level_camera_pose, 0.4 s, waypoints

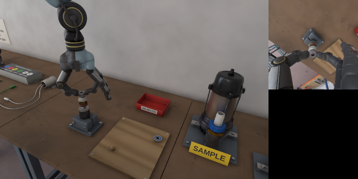R -187 358 580, 0 100 -1, 97 0 24, 20, tips 0 -24 157, 30 98 175, 0 20 159, -30 95 176. Camera 1274, 1 50 87, 100 -3 0
R453590395500600499597500524020t500500500i500500500m500500500r500500500

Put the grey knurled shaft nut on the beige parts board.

R453590395500600500548500588005t500509496m500485494
